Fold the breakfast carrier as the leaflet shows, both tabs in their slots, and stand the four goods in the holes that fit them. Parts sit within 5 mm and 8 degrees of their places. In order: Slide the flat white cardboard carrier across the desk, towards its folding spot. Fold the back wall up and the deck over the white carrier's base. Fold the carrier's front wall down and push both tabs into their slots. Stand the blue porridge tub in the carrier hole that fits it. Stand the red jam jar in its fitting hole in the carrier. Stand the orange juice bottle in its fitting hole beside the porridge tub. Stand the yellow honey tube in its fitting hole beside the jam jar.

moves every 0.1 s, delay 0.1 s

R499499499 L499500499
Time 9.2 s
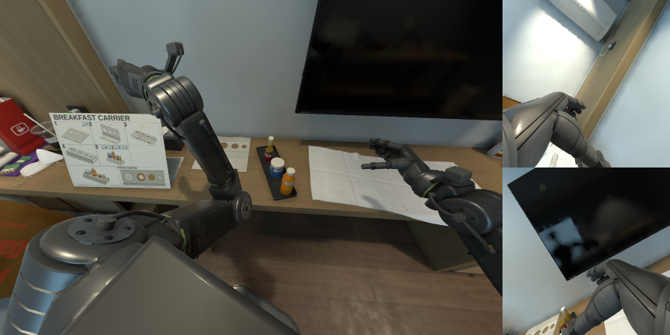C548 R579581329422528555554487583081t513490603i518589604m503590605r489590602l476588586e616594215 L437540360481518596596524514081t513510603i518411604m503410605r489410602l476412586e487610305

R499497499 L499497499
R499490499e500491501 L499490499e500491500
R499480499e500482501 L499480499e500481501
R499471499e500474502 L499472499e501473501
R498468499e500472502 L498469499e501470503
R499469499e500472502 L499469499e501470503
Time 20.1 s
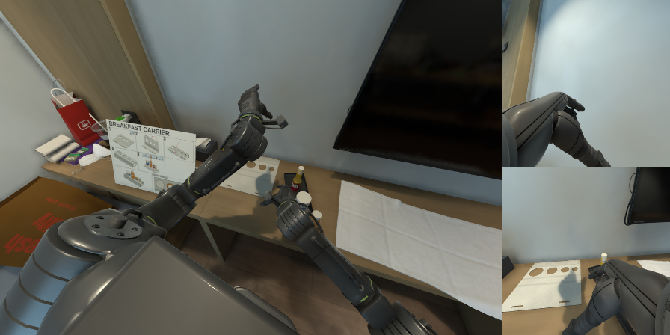C548 R519632330449574543565500576060t513489603i513588604m505536563r491534556l482532551e576622240 L514575370543553573532567433060t513510603i513412604m505463562r492467556l482468551e443613309

L489640497455523543500e475476512
L473611500460517532500e481477513
L467586499466512524500e485480510
L467563497473507517500e489484508
L473542497480504511500e493488506
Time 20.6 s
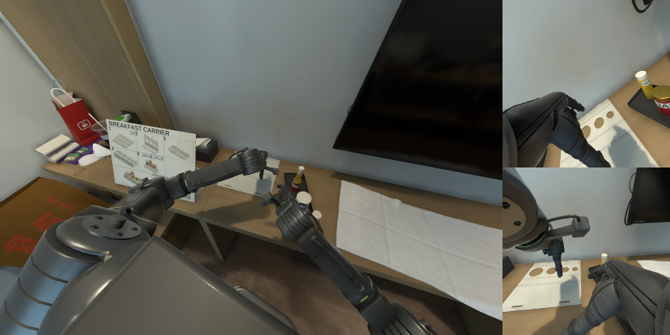C548 R519632330449574543565500576060t513489603i513588604m505536563r491534556l482532551e576622240 L512638365508599512475513404060t513510603i513412604m505463562r492467556l482468551e431605312

L483523498488502506500
L492510498
hold
hold
hold
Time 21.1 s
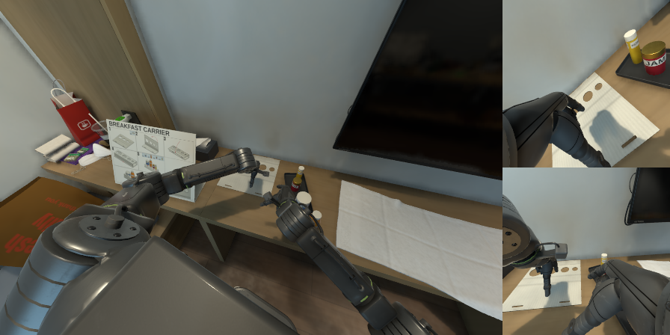C548 R519632330449574543565500576060t513489603i513588604m505536563r491534556l482532551e576622240 L504649364498600493471493404060t513511603i513412604m505463562r492467556l482468551e429602314

hold
hold
hold
L501498498
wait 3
R501509499t500504501i500496501 L503499509t500497501i500504501
R501519498t500509501i500490501 L507499521t500492501i500509498
R501526498t500511501i500488501 L511499535t500489497i500512492
R500525498t500513500i500491499 L513499541t500489492i500510489
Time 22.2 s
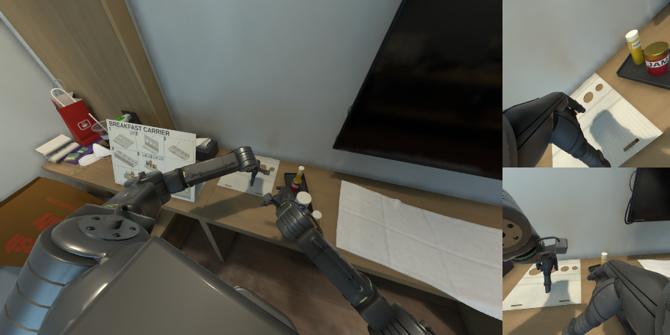C548 R519635330449574543565500576053t513493604i513582606m505536563r491534556l482532551e576623239 L505649367498600493471493405055t513508604i513418606m505463562r492467556l482468551e431602315

R500518499t500512500i500492499 L512499539t500489488i500508488
R500511499t500512500i500490500 L510498531t500492490i500503494
Rt500513500i500488500 L506498520t500495493i500503496
Rt500503500i500495500 L504498511t500497499i500502499l500500499
Rt501510499i501490499m500500499r500500499l500501499 Lt500491500i501509498m500500498r500499498l500500498
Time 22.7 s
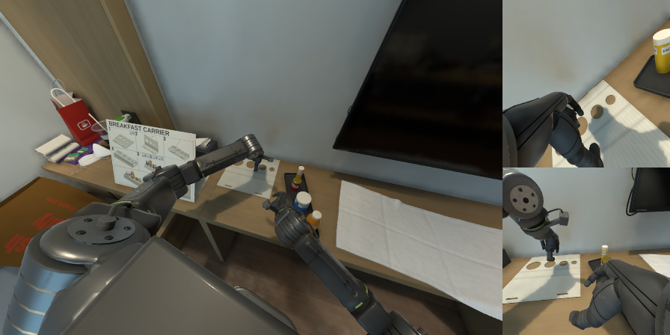C548 R519642330449574543565500576026t513512605i513566606m505536563r491534556l482532551e574624236 L510649382498600493471492405032t513491592i513431592m505463562r492467556l482468551e441601319

Rt500498500i500498500m500501500 Lt500499500i500501500m499500500r500499500l500499500
Rt500503500i500497500 Lt500501498i500498500m500500501
Rt500507499i500493499 Lm500500501r500500501l500500501
Rt502523494i503478493m500500497r500500498l500500498 Lt500502499
Rt500501500i499500500m500499500r500500501l500499500
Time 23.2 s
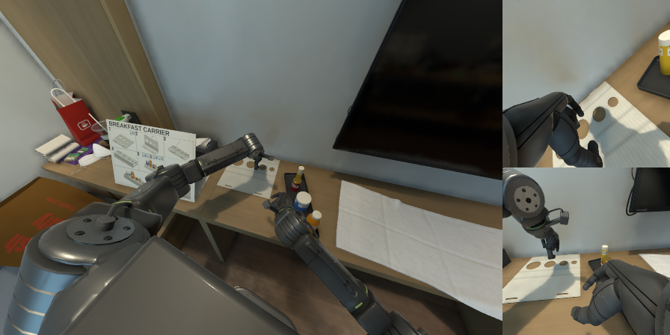C548 R519642330449574543565500576017t513518604i513558605m505537562r491534555l482533550e574624236 L510649383498600493471493404029t513489591i513432591m505463563r492466556l482467550e442601319

Ri499508501r500500501
Rm500500502l500500501
Rt499495501i499506501
hold
hold
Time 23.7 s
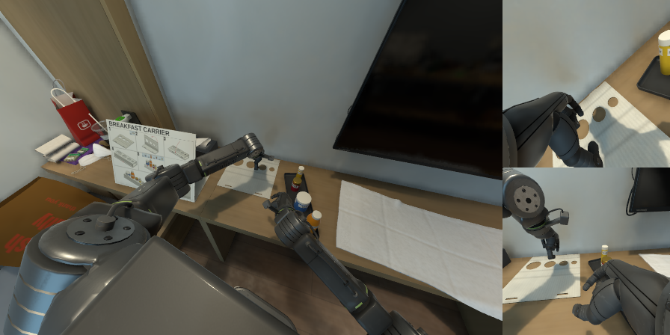C548 R519642330449574543565500576017t513519604i513560605m505537563r491534556l482533550e574624236 L510649383498600493471493404030t513490591i513432591m505463562r492466556l482467550e442601319

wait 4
R498506502 L502509501
R495514505 L504519503
R493520508e492501506 L505528505
R492521509 L505531506
R493520509 L506532506
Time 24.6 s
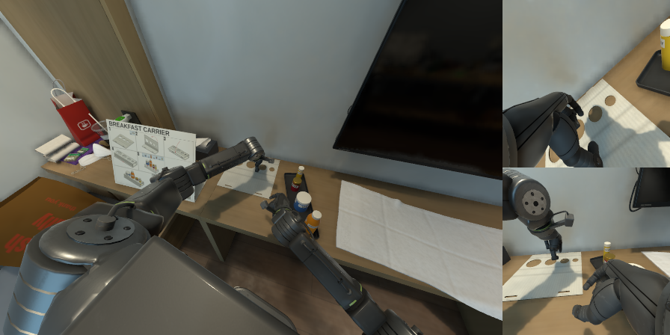C548 R517647332449574543565500576017t513519604i513560605m505537563r491534556l482533550e573625237 L511656385498600493471493405030t513490591i513432591m505463562r492466556l482467550e445603319

R493518508 L506530505
R495514505 L504524503
R497508503 L502518501
L501513500
L500511500
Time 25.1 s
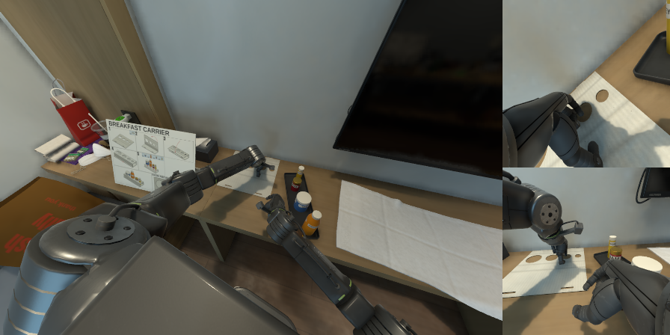C548 R514653335449574543565500576017t513519604i513560605m505537563r491534556l482533550e569625239 L513667387498600493471493405030t513490591i513432591m505463562r492466556l482467550e452605318

L500508499
L500505499
hold
hold
L501501498500501501500
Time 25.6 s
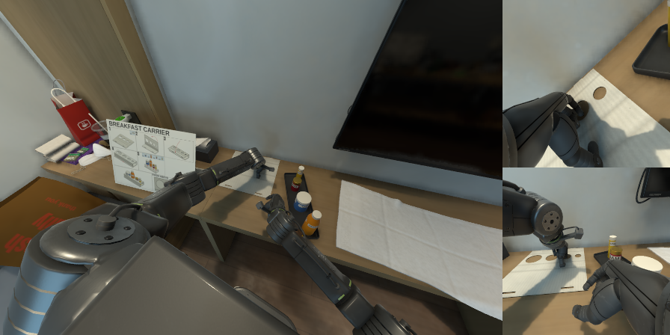C548 R515653336449574543565500576017t513519604i513560605m505537563r491534556l482533550e569625239 L513670387498600494471493404030t513490591i513432591m505463562r492466556l482467550e453606317

hold
Li500499501
L500501498
L499500494
L498499490
L497499486500502500500e487500498
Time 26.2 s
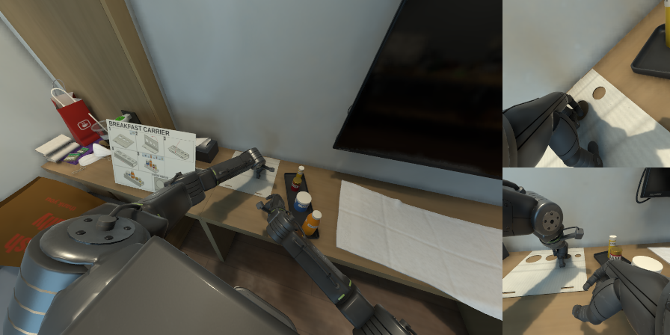C548 R515653336449574543565500576017t513519604i513560605m505537563r491534556l482533550e569625239 L513669387498600494470493405030t513490591i513431591m505463562r492466556l482467550e453606317

L495499482500504500500
L492499476499507500500
L490499469499510500500
L489500465499512500500i500501500
L488500463500513500500
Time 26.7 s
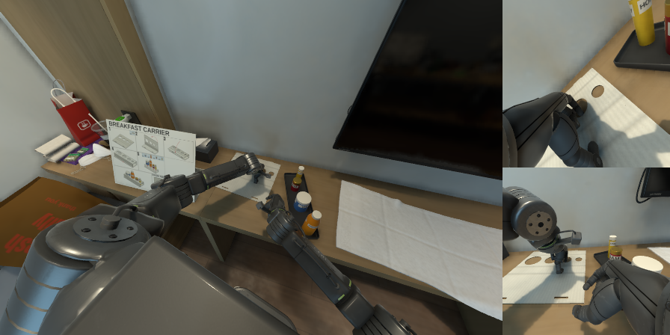C548 R515654336449574543565500576017t513519604i513560605m505537563r491534556l482533550e568625239 L510669378497600494462493408031t513490591i513430592m505463562r492466556l482467550e444607315

L489500464499514500500i500501500
L490499467499513500500i500501500
L493499476499510500500
L495499485
L498500493
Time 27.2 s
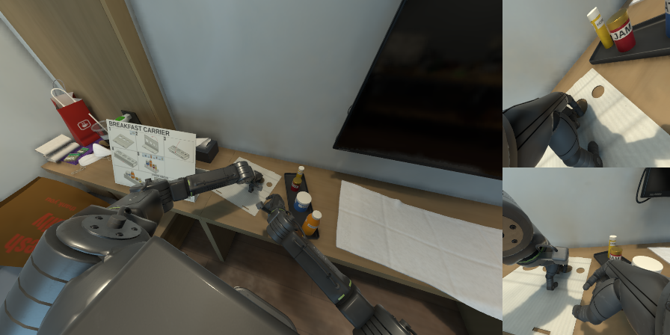C548 R515654336449574543565500576017t513519604i513560605m505537563r491534556l482533550e569625239 L506669365496600495447493416030t513490591i513431592m505463562r492466556l482467550e432607311

hold
hold
R495510503 L502488501
R489520507500501500500 L506479505499501501500
R485527509 L516478515498501502500
R486527508 L527486525497501502500
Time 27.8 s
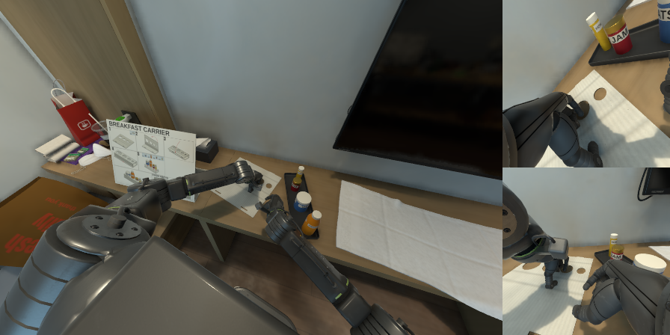C548 R513657337449574543565500576017t513519604i513560605m505537563r491534556l482533550e566625240 L506667365496600494446493416030t513490591i513432592m505463562r492466556l482467550e431606312

R491523506e485500506 L535494532496500503500
R495518503e491500505 L538497535496500503500
R498514501e494500503 L537499533496500503500
R499512499e495500501 L533500530497500502500
R500510498e496500500 L524505521498500502500
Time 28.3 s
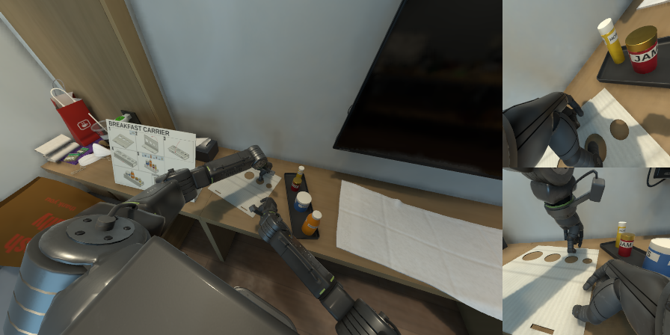C548 R509666340449574544566500576017t513519604i513560605m505537563r491534556l482533550e560626241 L519664377492599488446485417030t513490591i513432592m505463562r492466556l482467550e450604319

R500511499e496500500 L515511513
R500511499499501500500e497501501 L507512506
Rt497501500 L502510503
Rm500500499r500500499
R499510500
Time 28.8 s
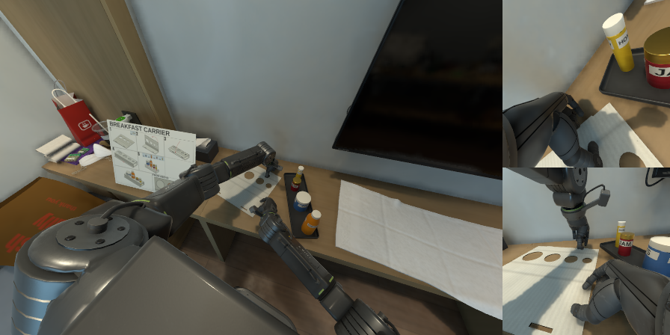C548 R509667341449573545566499575017t516519604i515560605m505537563r491534556l482533550e560626242 L526667384490598485446482418030t513490591i513432592m505463562r492466556l482467550e464602321

Rt497501500m500500498l501500499
Rr500500499
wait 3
L499501501
L498501502
hold
hold
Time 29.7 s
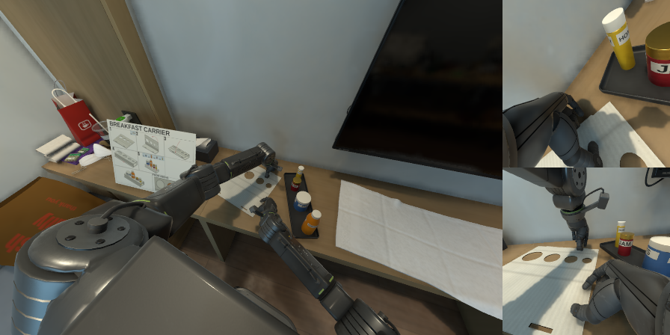C548 R509666341449573545566499575017t516519604i515560605m505537561r492534554l482533549e560626243 L526668384490599486446483418030t513490591i513432592m505463562r492466556l482467550e465602321

hold
L499503499500501500500
L498505497500502500500
L497506495
L496503494
L495501494499500500500
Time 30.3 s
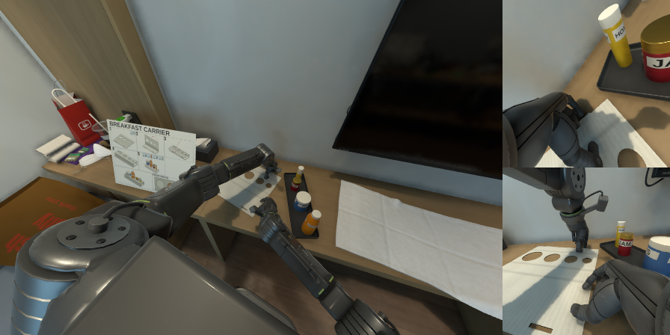C548 R509666341449573545566499575017t516519604i515560605m505537561r492534554l482533549e560626242 L525669383490599486445483418030t513490591i513432591m505463562r492466556l482467550e464602321

L495500494498500501500
L497498496495500503500
L498496497494500504500
L498494499493500505500
L500493500493500505500i501505499
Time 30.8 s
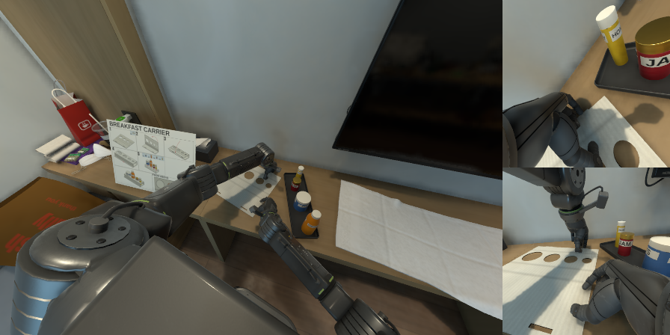C548 R509666341449573545566499575017t516519604i515559605m505537561r492534554l482533549e560626242 L524668381487597482445478419032t513490591i512427592m505463562r492466556l482467550e463602321

L503494505493500505500i501507499
L506497509494500504500
L506502509495500503500i501507499
L504505505496500502500i500503500
L501505501i500499500
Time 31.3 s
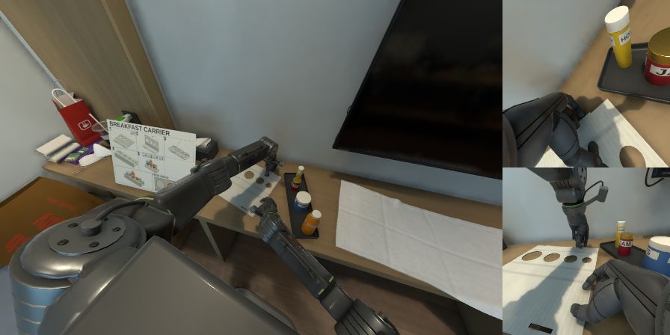C548 R509666341449573545566499575017t516519604i515559605m505537561r492534554l482533549e560626242 L525667383481594473447467422029t513490591i514434591m505463562r492466556l482467550e473597323

L498503498i499497500
L497501496
L496501495
L496501496
Li500500501
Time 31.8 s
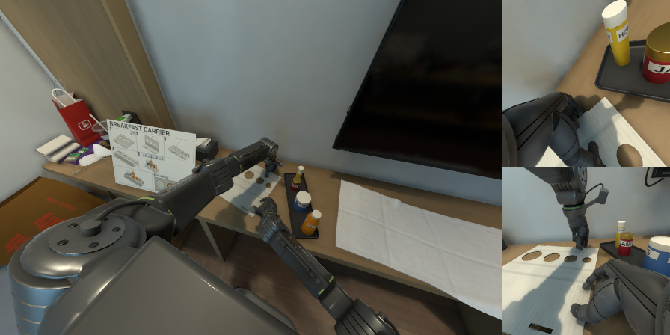C548 R509666341449573545566499575017t516519604i515559605m505537561r492534554l482533549e560626242 L524668382481594472447466422030t513490591i513431591m505463562r492466556l482467550e474597323

hold
hold
L499501500i500502500
Li500503500
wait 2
R499512499 Li500503500
R499514499 L498500499
L498499499
L498498499i501504500
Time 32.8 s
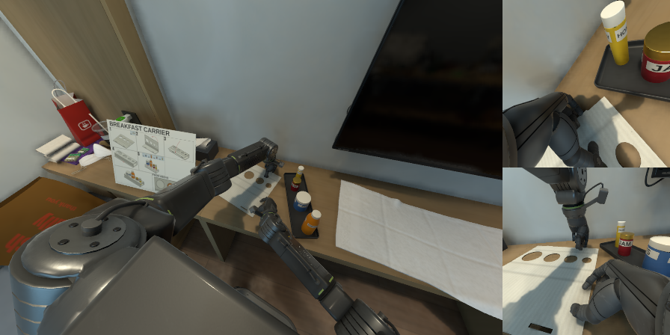C548 R509667341449573545566499575017t516519604i515559605m505537561r492534554l482533549e559626242 L524667382481594472447466422031t513490591i513430591m505463562r492466556l482467550e473598323

L498496500
L498495500i501505500
L499493499i500506500
L499491499
L498488498i500507499
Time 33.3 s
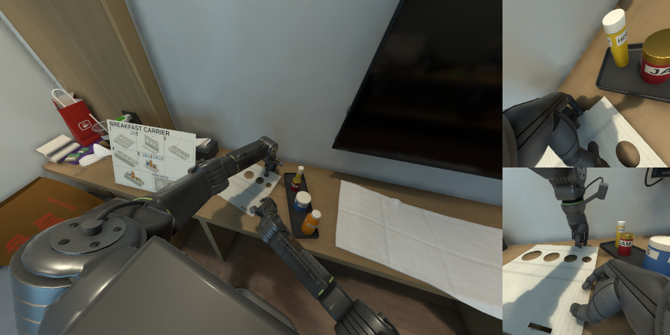C548 R509667341449573546566499575017t517519604i515559605m505537561r492534554l482533549e559626242 L524665382481594472447466422031t513490591i513429592m505463562r492466556l482467550e471598323

L497485497
L496482496e483496505
L495480495i501507499
L494479494
L493479492i501508499
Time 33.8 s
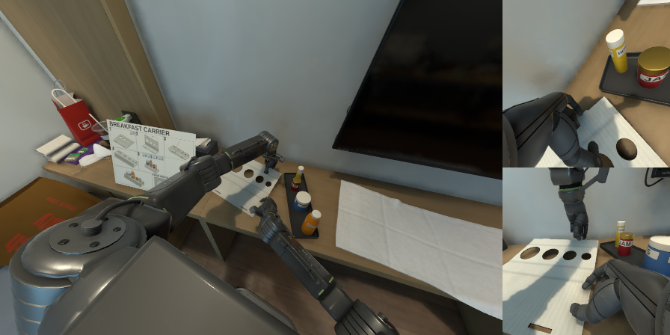C548 R509667341449573546566499575017t517519604i515559605m505537561r492534554l482533549e559626242 L523658381481594472447466422031t513490591i513430592m505463562r492466556l482467550e465597325

L493481491500500500500
L493483490501500499500
L492485489502500498500i501508498
L491486488503500497500e473498501
L490487487504500497500i501509498e471494502
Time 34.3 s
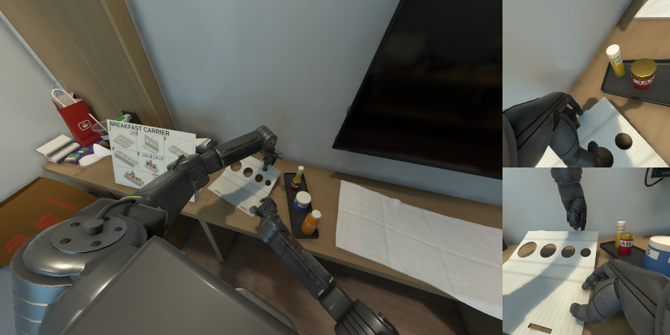C548 R509667341449573546566499575017t517519604i515559605m505537561r492534554l482533549e559626242 L521649377482595475447469421031t513490591i513429591m505463562r492466556l482467550e457596325

L491490487503500497500
L496501494502500498500i501510499
L502515504i501510500
L507528512
L510535515500500500500i501511500
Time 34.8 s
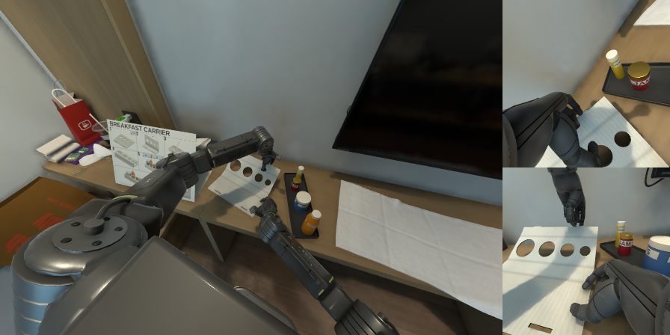C548 R509667341449573546566499575017t517519604i515559605m505537561r492534554l482533549e560626242 L520648376486597480446475420031t513490591i513430590m505463562r492466556l482467550e450595326

L509538514502500499500
L507538513504500498500
L504534512506501496500i501509500
L502529511507500495500i501507500
L500520508507500496500
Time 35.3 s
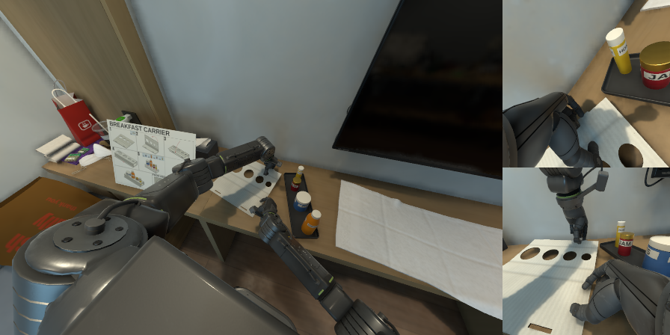C548 R509667341449573546566499575017t517519604i515559605m505537561r492534554l482533549e559626242 L524662383489598484445480419028t513490591i513435591m505463562r492466556l482467550e459598324

L499512505505500497500i500503500
L499506503i500501500
Li500499500
Li499498500
Li499497500
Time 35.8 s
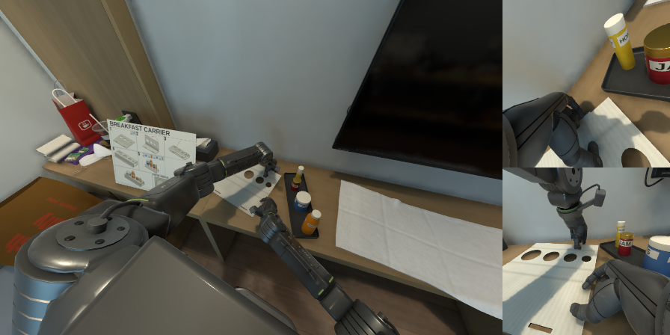C548 R509667341449573546566499575017t517519604i515559605m505537561r492534554l482533549e560626243 L524666385492599489444486418027t513490591i514437591m505463562r492466556l482467550e460601323

Li499496500
Li500496500
Li500497500
L500501501
hold
hold
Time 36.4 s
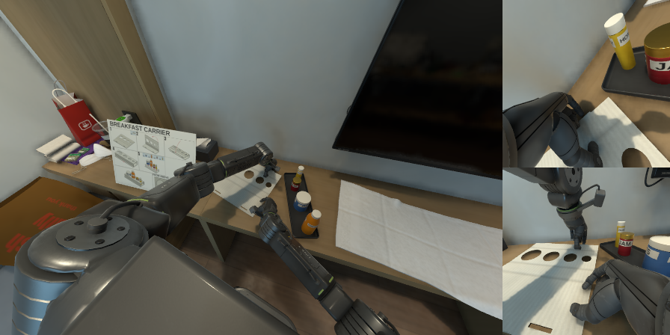C548 R509667341449573546566499575017t517519604i515559605m505537561r492534554l482533549e560626243 L524666385492599489444486418030t513490591i513432591m505463562r492466556l482467550e460601323

L497505496
L494508492
L491505488
L490497488
L491483489
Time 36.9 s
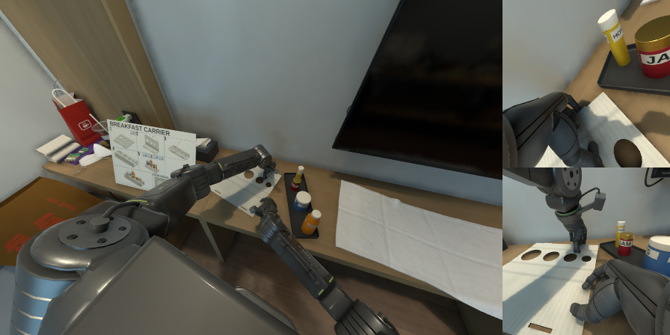C548 R509667341449573546566499575017t517519604i515559605m505537561r492534554l482533549e560626243 L523667382492599489444487418030t513490591i513431591m505463562r492466556l482467550e458602322

L492471490
L491460488
L488453483500500499500
L483451477501500499500i500503499
L479452470502500498500
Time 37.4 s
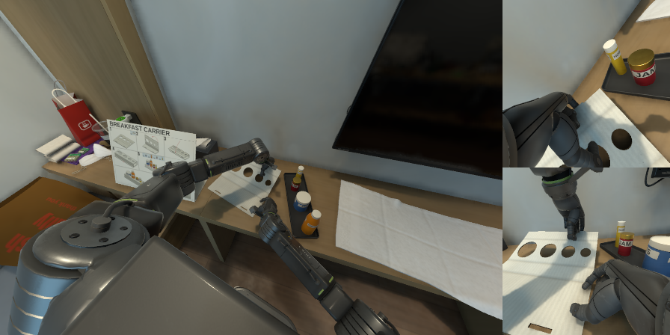C548 R509667341449573546566499575017t517519604i515559605m505537561r492534554l482533549e560626242 L519653376492599490444487418031t513490591i513429592m505463562r492466556l482467550e447600322

L475457464503500498500i500504499
L472463459503500497500i500506499
L469471455503500497500
L468479454503500497500i500508498
L472488460503500497500i501510498
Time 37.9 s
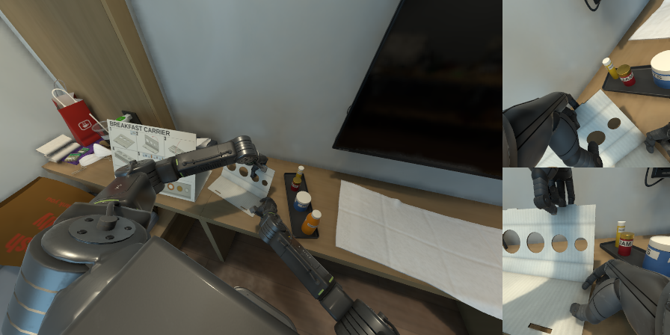C548 R509667341449573546566499575017t517519604i515559605m505537561r492534554l482533549e560626242 L508637360496600496445494417032t513490591i512426592m505465561r492466556l482467550e427595319

L481495472502501498500i501512498
L500501501502501498500i501514497
L519506528i501515497
L531511549501500499500i502516496m499498503
L533513557501500499500i502516496m499497504e544512518
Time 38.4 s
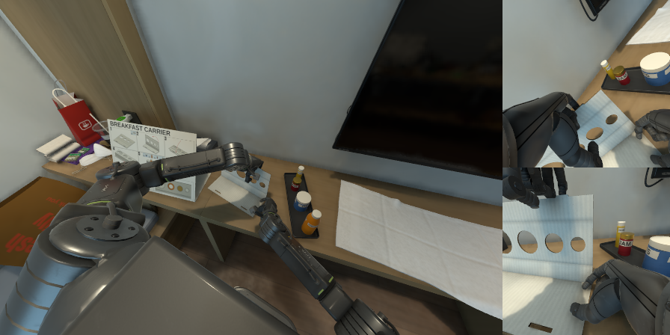C548 R510667341449573546566498575016t517519604i515560605m505537561r492534554l482533549e560626243 L506635357499600500444499417031t513490591i512427592m506466560r492466556l482467550e419593316

L528506561503500498500e542505518
L523495564505500497500i501513495e538497518
L518489564505500497500m500497503
L515488562505500497500i499496501m501500500
L513488554505500497500i498491503
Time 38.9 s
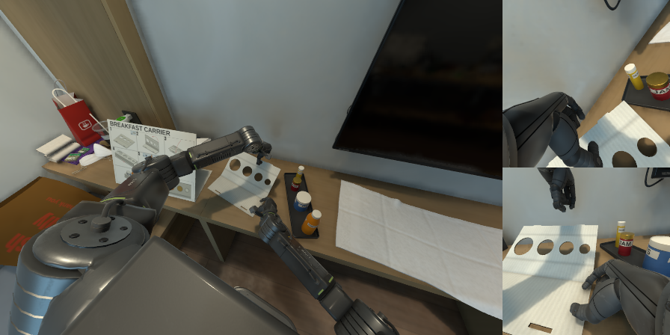C548 R510667341449573546566499575016t517519604i515560605m505537561r492534554l482533549e560626243 L516636382502600503444503417025t513490591i515442588m505462564r492466556l482467550e436595323

L510490543504500497500i499491503
L506494528503500498500i499494502m500501499
L503497516
L501499508
hold
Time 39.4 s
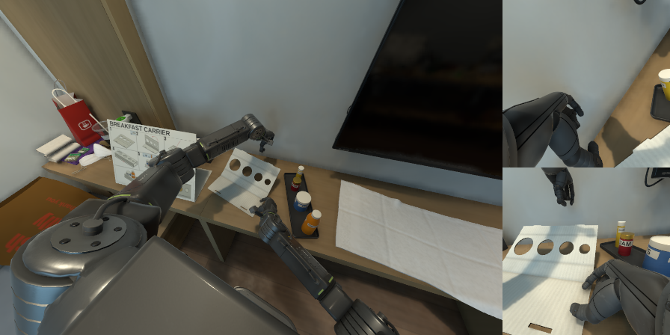C548 R509667341449573546566499575017t517519604i515559605m505537561r492534554l482533549e560626242 L519633396505600507444508418030t513490591i513432591m505464562r492466556l482467550e446592327

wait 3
Lt500500501i500499502
Lt501503506i499495507
Lt502510511i499487512
Lt499517511i500484510
Lt500517507i501488505
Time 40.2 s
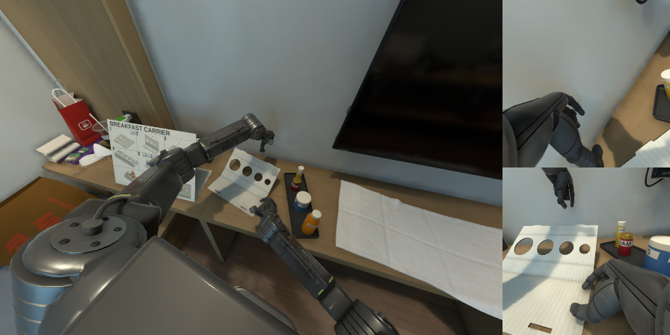C548 R509667341449573546566499575017t517519604i515559605m505537561r492534554l482533549e560626243 L520632397505600507444509418041t514496599i512421602m505464562r492466556l482467550e447592327

Lt499510502i501494501
Li501497500
Lt499502500
hold
L500506504t500496501i500505501
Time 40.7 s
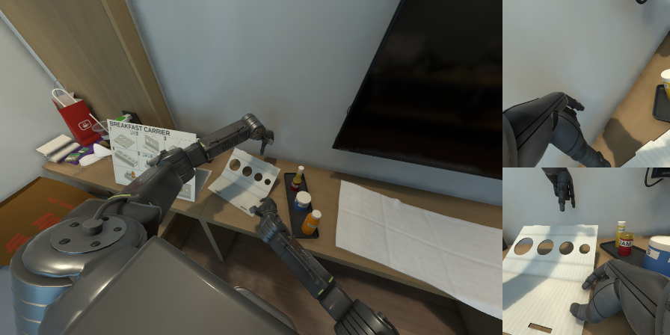C548 R509667341449573546566499575017t517519604i515559605m505537561r492534554l482533549e560626243 L520632397505600507444509418061t513510603i513411604m505464562r492466556l482467550e447592327

L501516509499500501500t500495501
L501524513498500501500t500494501
L501526514498500502500i500503501
L499525511497500502500i500505500
L499524505497500502500
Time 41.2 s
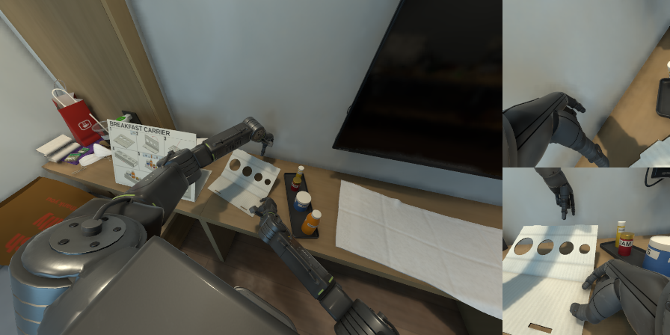C548 R509667341449573546566499575017t517519604i515559605m505537561r492534554l482533549e560626242 L520640401503600505444506417052t513505604i513417605m505464562r492466556l482467550e451593327

L498523500497500502500t500494500i500505500
L497522497497500502500t500498501i500505501
L493512492497500502500t500487502i500516501m500500498r500500498l500500498
L488496483t500502499i500503500m500499500r500501500l501500500
L481481473t500497499i500501499m500500501r500500501
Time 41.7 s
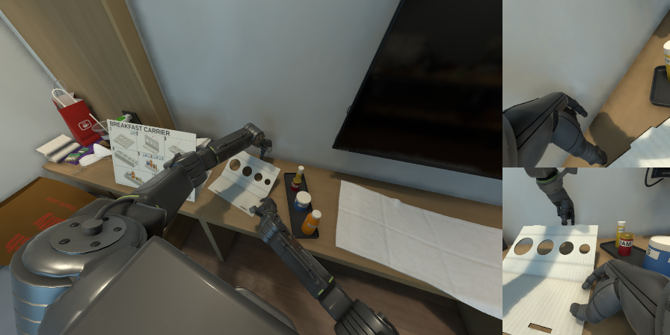C548 R509667341449573546566499575017t517519604i515559605m505537561r492534554l482533549e560626242 L518648399500600500444501417037t513497606i513431606m505464561r492466555l482467549e455595326

L476471466t500498498m500500501r500500501l500500501
L472471460t500495499i500502500e444492491
L469475456t500498500i500511500m500500499r500500499l500500499
L467482453t501487498i502524496m500500497r500500497l500500498
L466489451t502473492i503533490l501500498
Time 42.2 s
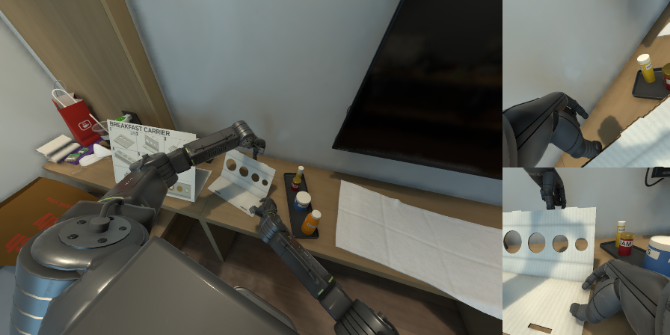C548 R509667341449573546566499575017t517519604i515559605m505537561r492534554l482533549e560626243 L508636385500600501444501417023t513485605i513435606m505463562r492466555l482467550e435593324

L465496451t500506499i499494500m500500501r500500501l500500501
L466501452t499519502m500500502r500500502
L466509454t499530505
L466518456t500523502m500500501
L465524463498500501500t500515500
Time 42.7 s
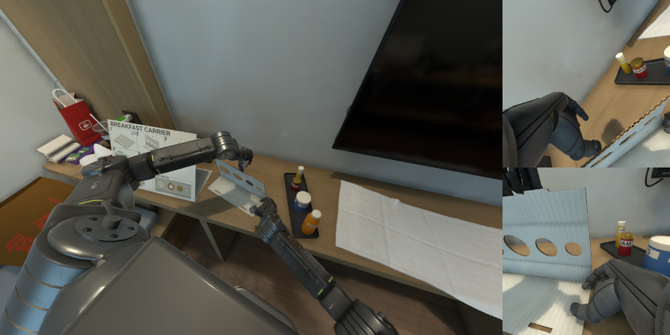C548 R509667341449573546566498575016t517519604i515560605m505537561r492534554l482533549e560626243 L494634364500600501444501417027t512488605i512435605m505463562r492466555l482467550e414588315

L464529470496500503500t500510499
L466534478494500504500t498509499
L470537485492500505500t498507499
L477537491491500505500t497504499
L483537495492500505500t497502500
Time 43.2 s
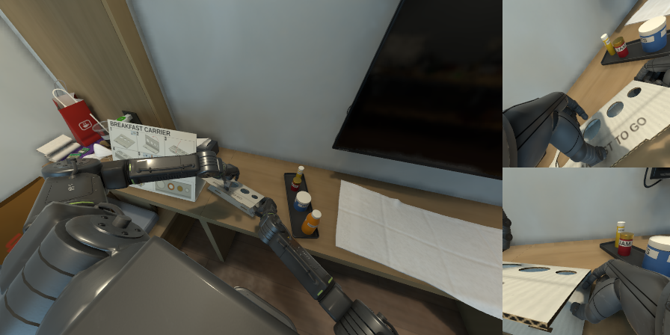C548 R509667341450573546566498575016t517520604i515560605m505537561r492534554l482533549e560626243 L480646353496600494444493417034t514495604i512434605m505464562r492466555l482467550e403582308

L488531497494500504500t497499500
L493521499t497497500
L497511500t497496500
Lt497495500
Lt498495500
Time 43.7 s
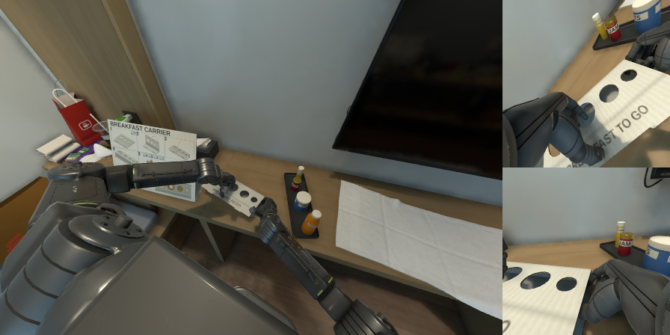C548 R509667341449573546566498575016t517520604i515560605m505537561r492534554l482533549e560626243 L476656351491599487445485418033t512494604i512434605m505464562r492466555l482467550e403584307

L500502502t499494500
Lt499494500
Lt500493500
L500503502498500502500
L500505502495500504500t500494500
L499507500493500505500t501495500
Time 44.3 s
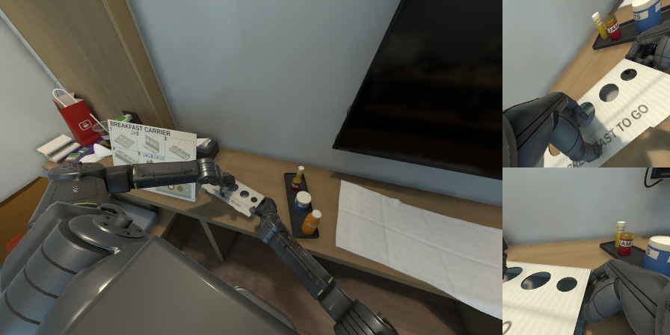C548 R510667341449573546566498575016t517520604i515560605m505537561r492534554l482533549e560626243 L476656351491599487445484418028t511489604i512434605m505464562r492466555l482467550e403584307

L498509498493500504500
L497511497495500503500
L498514498t501498501
L499515498t501498500i500502500
L499516498t501493499i501509499m500500499r500500499l500500499e502503501
